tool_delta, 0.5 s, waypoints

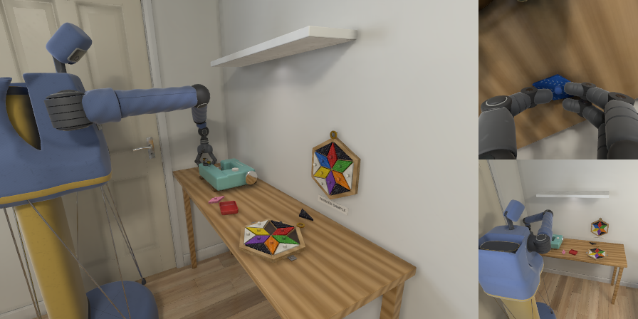R -262 521 1697, 0 100 0, -99 0 11, 17, tips 0 -21 158, 15 19 160, -15 18 160. Base. Camera 1355, -1 27 96, 100 4 0

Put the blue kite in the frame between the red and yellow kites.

R500500501500500500489t500506500i500495500m500495500 B500500500
